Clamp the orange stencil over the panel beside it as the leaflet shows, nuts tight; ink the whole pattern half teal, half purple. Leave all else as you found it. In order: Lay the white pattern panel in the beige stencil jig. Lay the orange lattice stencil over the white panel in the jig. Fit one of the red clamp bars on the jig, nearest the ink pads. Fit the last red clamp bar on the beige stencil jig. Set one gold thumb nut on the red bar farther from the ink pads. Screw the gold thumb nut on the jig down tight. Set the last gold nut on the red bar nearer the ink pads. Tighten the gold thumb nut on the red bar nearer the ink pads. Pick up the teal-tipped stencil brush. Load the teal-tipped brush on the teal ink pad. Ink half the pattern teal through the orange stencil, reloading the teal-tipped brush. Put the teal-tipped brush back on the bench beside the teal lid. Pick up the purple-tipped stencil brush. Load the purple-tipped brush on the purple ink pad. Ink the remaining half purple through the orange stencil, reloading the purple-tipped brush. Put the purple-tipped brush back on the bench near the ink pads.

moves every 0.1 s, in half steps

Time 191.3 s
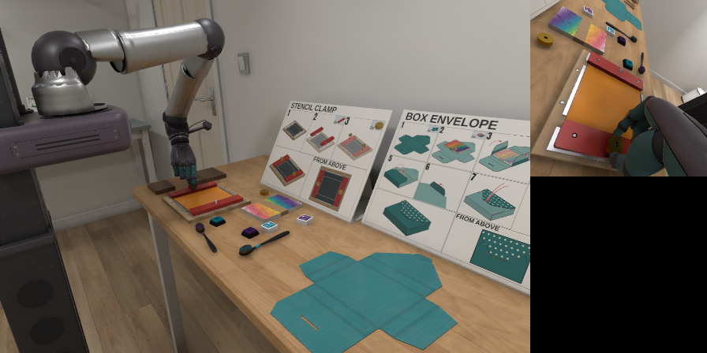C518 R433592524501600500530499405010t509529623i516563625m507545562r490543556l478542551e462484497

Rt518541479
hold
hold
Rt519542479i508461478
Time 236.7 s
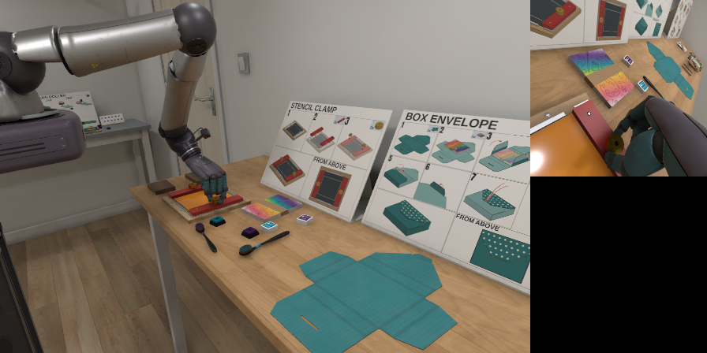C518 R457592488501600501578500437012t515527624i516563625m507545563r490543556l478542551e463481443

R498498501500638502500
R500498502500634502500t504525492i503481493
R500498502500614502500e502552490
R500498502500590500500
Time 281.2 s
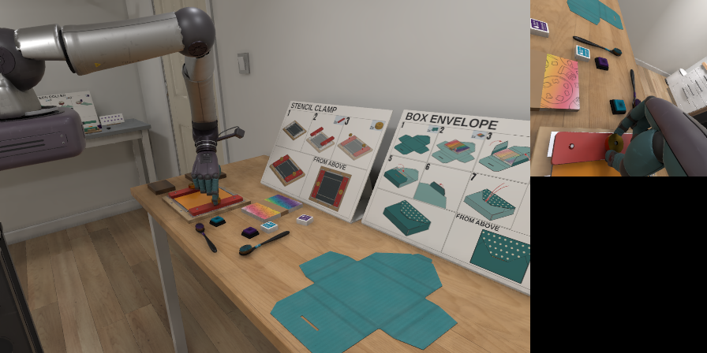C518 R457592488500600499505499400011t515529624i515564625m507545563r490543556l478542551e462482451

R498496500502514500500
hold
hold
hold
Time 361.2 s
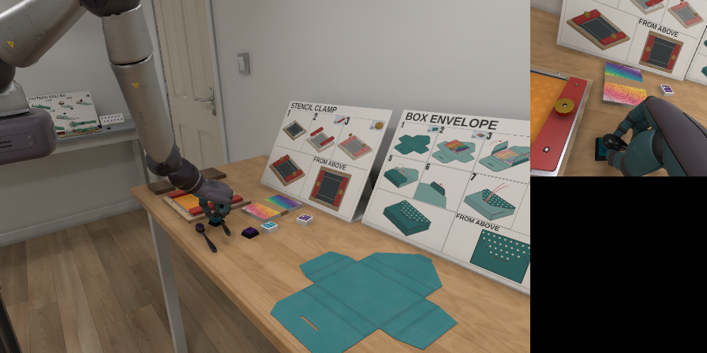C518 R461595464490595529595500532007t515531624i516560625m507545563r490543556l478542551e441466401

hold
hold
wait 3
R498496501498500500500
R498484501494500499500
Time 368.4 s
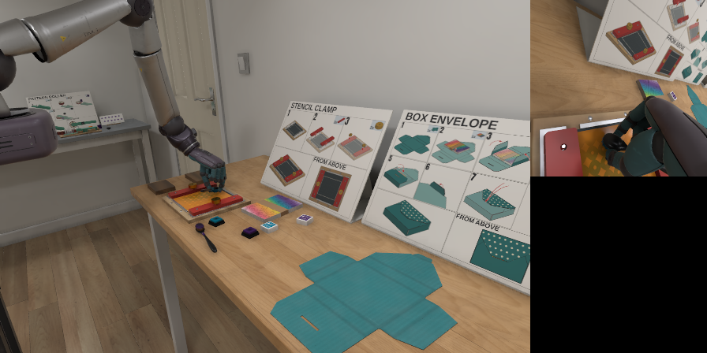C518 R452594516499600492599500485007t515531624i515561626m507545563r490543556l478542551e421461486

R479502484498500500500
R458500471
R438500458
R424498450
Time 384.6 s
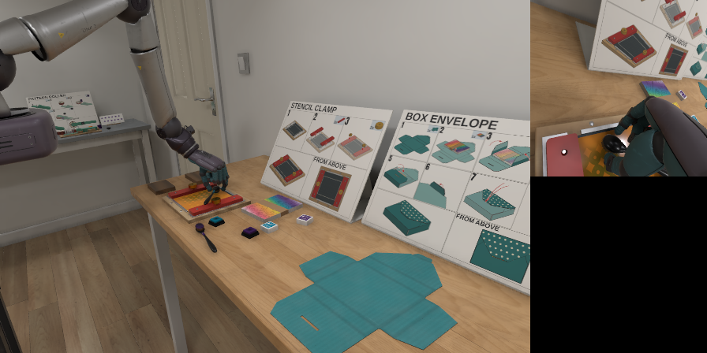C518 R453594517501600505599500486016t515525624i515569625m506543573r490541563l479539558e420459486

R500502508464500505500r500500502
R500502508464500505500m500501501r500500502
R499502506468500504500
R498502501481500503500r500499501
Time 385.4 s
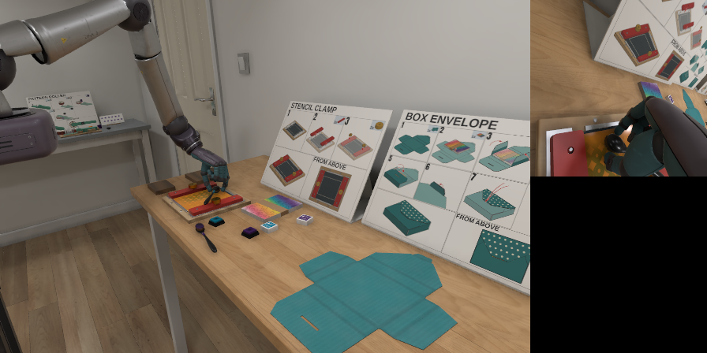C518 R453595518497598482599500486014t515527624i516567625m506544574r490540566l478539560e418464490

Rt500504500i500496500
Rt500504500i500495500
hold
Rt499500500i500499500
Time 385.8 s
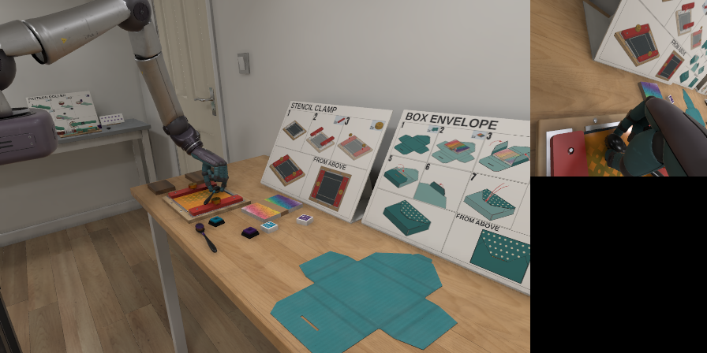C518 R453595518497598482599500486009t515529624i515563626m506544574r490540566l478539560e418464490

Rm500500499r500500499l501500499
hold
R499496498t501502499i500498499
R499486496496500501500t501503500m500500499
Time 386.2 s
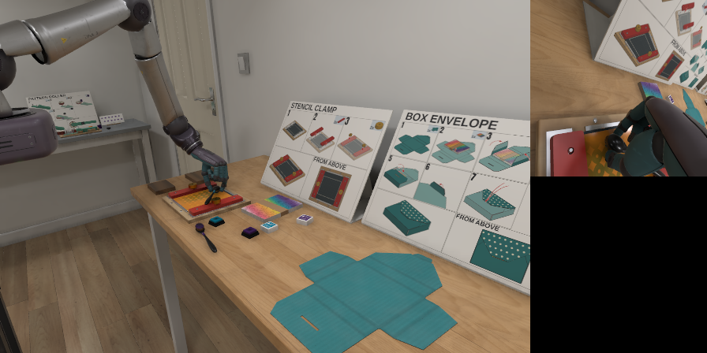C518 R453595518497598482599500486010t515529624i516563625m506544573r490540565l479539559e418464490

R500472494492500500500l500500499
R498448491485500502500t500502500r500500499
R497430487477500502500
R496420483470500505500
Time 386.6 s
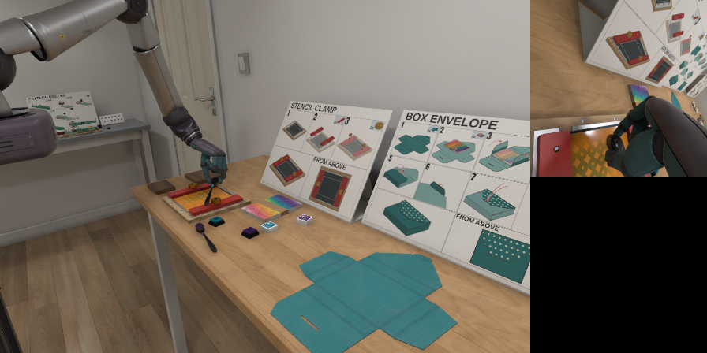C518 R453586516496596472599500486009t515529625i515563625m506544573r490540564l479539558e418459488

R495420478464500505500
R497428472459500506500
R495438472457500506500
R496454474466500506500
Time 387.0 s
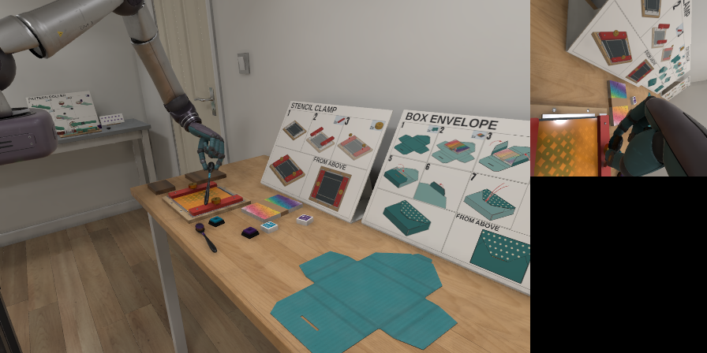C518 R452573511494587450599500486009t515530624i515563625m506544573r490540564l479539558e416455487

R497466481474500506500
hold
R498490493
R499496496498500500500
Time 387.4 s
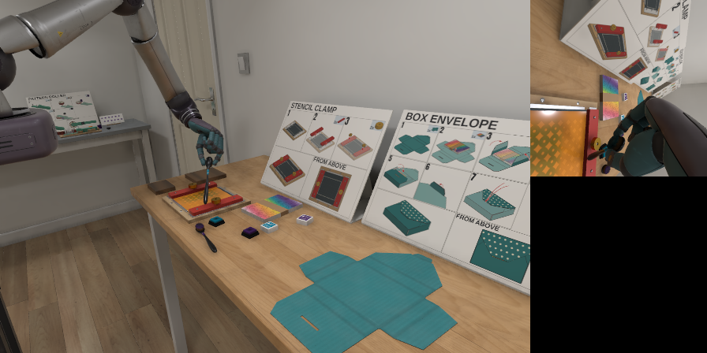C518 R452570509492582443599501486009t515530624i515563625m506544573r490540564l479539558e416455487

hold
hold
hold
hold
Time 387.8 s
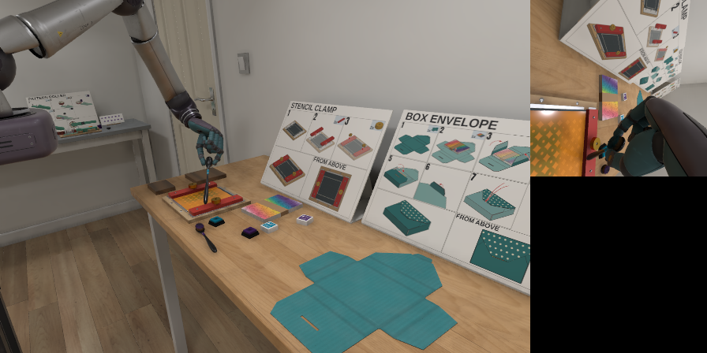C518 R452570509492582443599500486009t515530624i515563625m506544573r490540564l479539558e416455488

hold
Rt500504499i500497500
Rt501507498i501494499m500500497r500501498l500501498
R499492496502500499500t501508498i501493498r500500497
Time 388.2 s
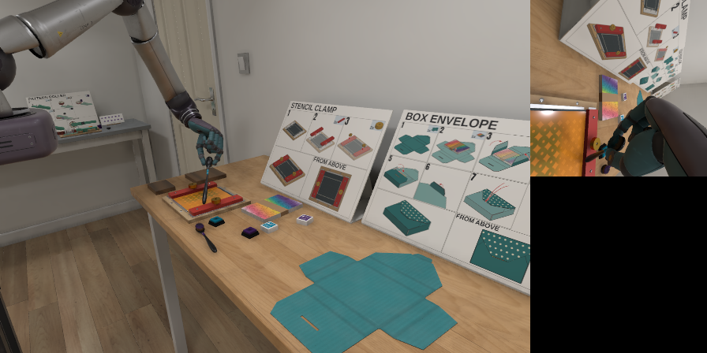C518 R452570509492582443599500486007t515531624i516563625m507544571r490540563l479540557e416455488

R500482494508500500500i501493498m500500497r500500497l500500498
R500462492517500498500m500500497r500500497l500500498
R497444487526500496500m500500497l500501498
R490432481534500494500m500500497r500501498l501501498
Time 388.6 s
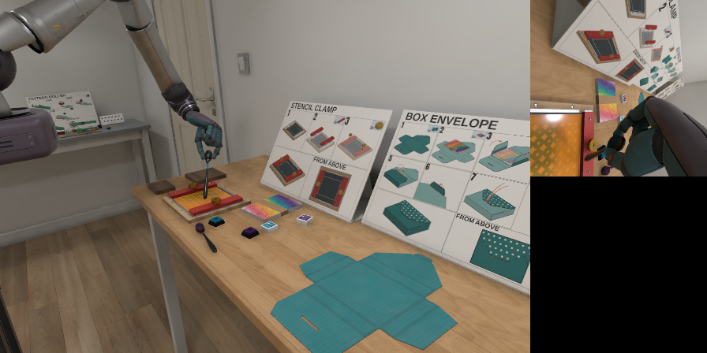C518 R452563508494588452599500486007t516531624i516562625m507544567r490540560l478540554e415448483

R482432475538500495500
R475444469538500495500m500501498r499501498l500501498
R471460468536500495500
R471478474528500497500
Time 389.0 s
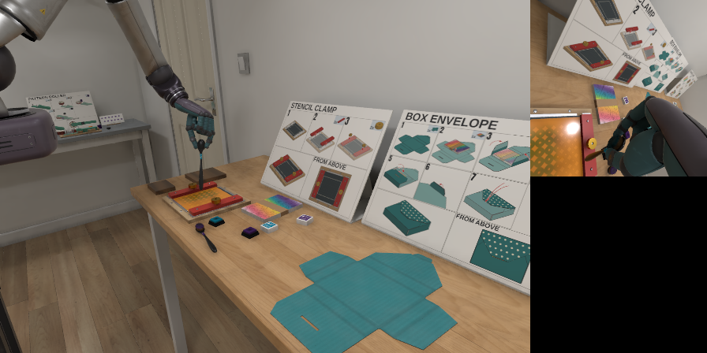C518 R448555504497596473599500487008t516531624i516562625m507545565r490541558l478541552e411432472

R476490480519502499500e478468480
R484498488
hold
hold
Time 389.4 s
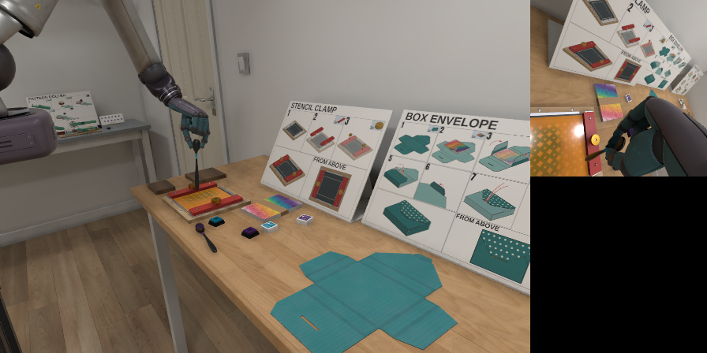C518 R445554503497598479599500486008t516531624i516562625m507545565r490541558l478542552e408428469

hold
R507498487502502499500
R517498475505506497500
R535498451511514497500
R551498430516522496500
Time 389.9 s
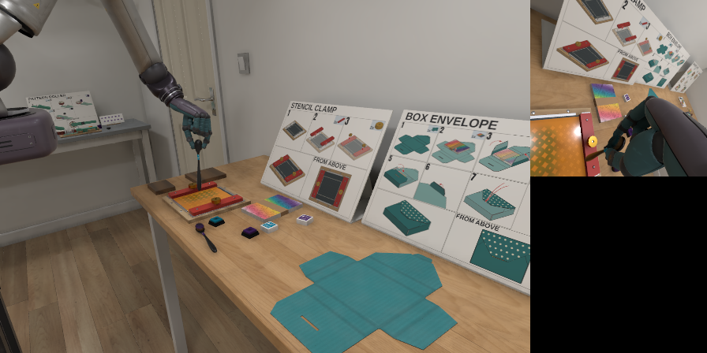C518 R447554501497598481599500484008t516531624i516562625m507545565r490541558l478542552e408427467

R566498409520528495500
R575498397522532493500
R581496392523534489500
R582498389523534489500
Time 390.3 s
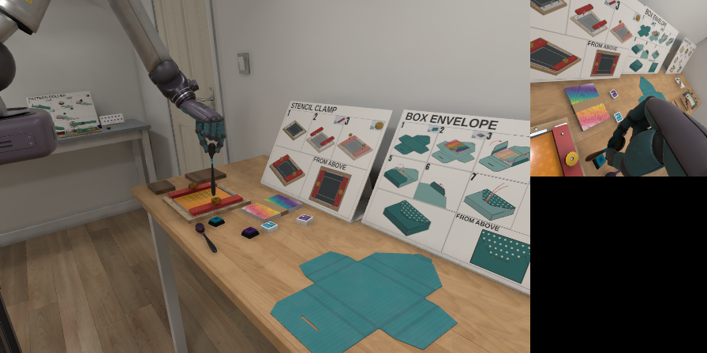C518 R461554484499600495594499465008t516531624i516562625m507545565r490541558l478542552e411425459

R581498391524534487500
R581498391524536487500
R579498390522536485500
R579498390522536485500
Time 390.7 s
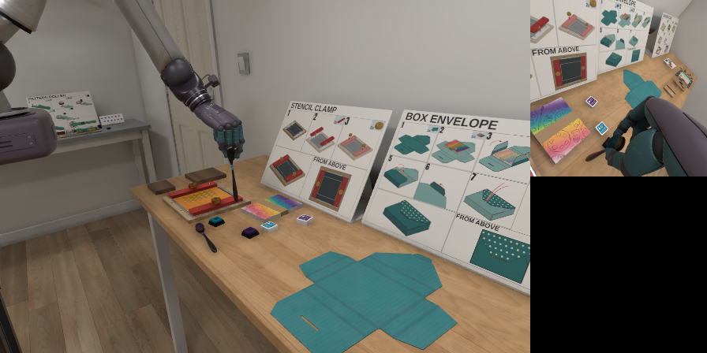C518 R474554468505600507585499448008t516531624i516562625m507545565r490541558l478542552e415425451

R579498390520534485500
R579500392520534485500
R572500401517532484500
R564500411515530483500
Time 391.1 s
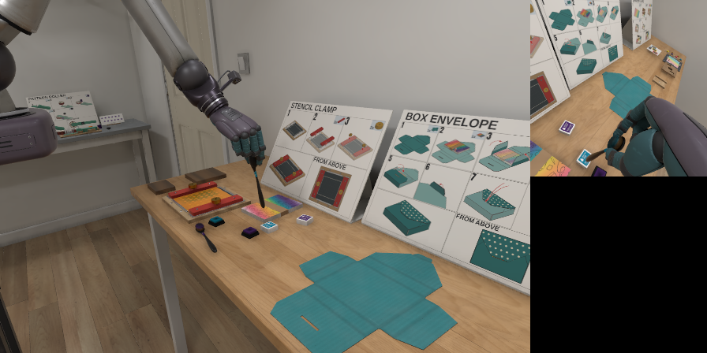C518 R490554447518597518571500429008t516531624i516562625m507545565r490541558l478542552e420427443

R548498434512522486500
R530498454508514492500
R516498477503508495500
hold
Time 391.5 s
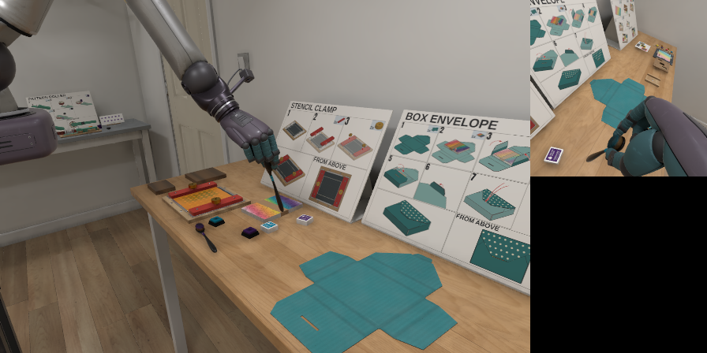C518 R498554438526594521563500422008t516531624i516562625m507545565r490541558l478542552e423429439

hold
hold
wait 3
R496500501
hold
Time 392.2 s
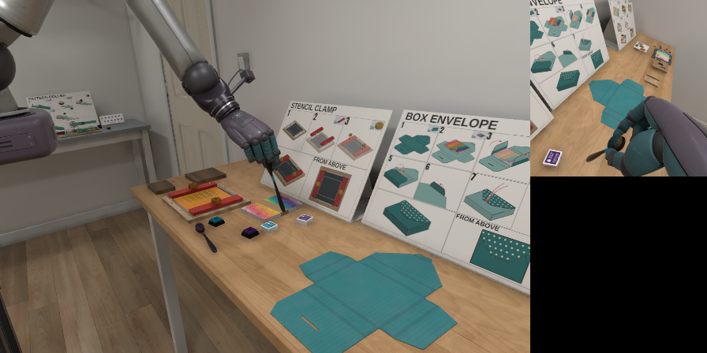C518 R498554438527594521562499422008t516531624i516562625m507545565r490541558l478542552e423429440

hold
R498498501
hold
hold
R499504498503500497500
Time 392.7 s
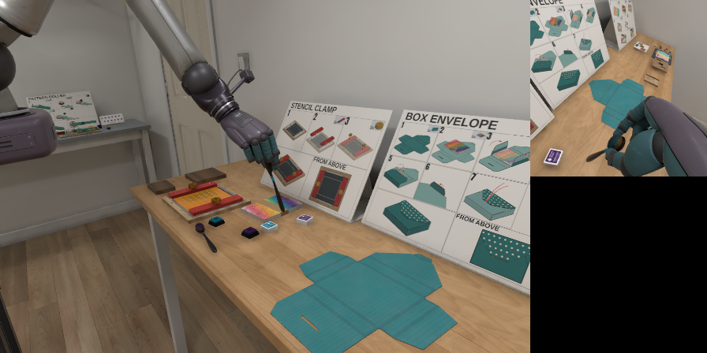C518 R498554439527594521562499422008t516531624i516562625m507545565r490541558l478542552e423429440

R497512495506500491500
R494526492512500484500
R490536491518500476500
R488546491523500473500
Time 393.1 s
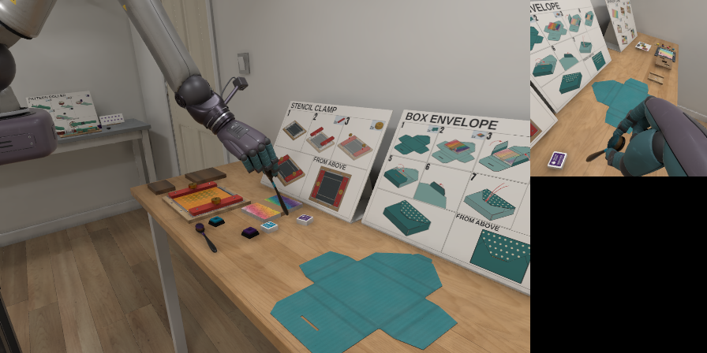C518 R497559438536589527562499422008t516531624i516562625m507545565r490541558l478542552e426432434

R486554490524498471500
R479560486520498476500
R471564482515498483500
R461564474
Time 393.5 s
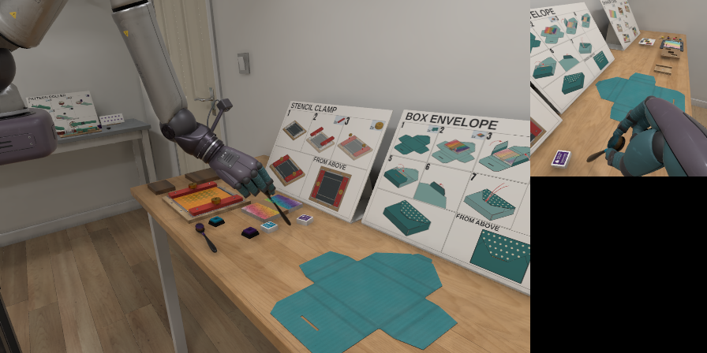C518 R495568436546581536562500422008t516531624i516562625m507545565r490541558l478542552e435444421

R456562468
R453560464500500500500
R453560464498500501500
R455564466497500503500
